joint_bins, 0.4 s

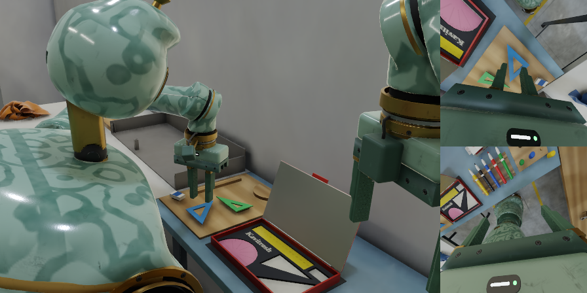R joints 158 60 -97 120 -101 142 -152, 347 -265 1133, 0 0 -100, -30 -95 0, 110. L joints 119 59 -93 129 139 -114 -44, 415 236 936, -1 0 -100, -50 87 0, 29. Torso joints 205. Base. Camera 17 -452 1369, 51 78 -37, 84 -55 0

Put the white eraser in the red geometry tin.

128 128 128 128 128 128 128 255 145 157 109 130 126 128 222 66 128 128 128 128
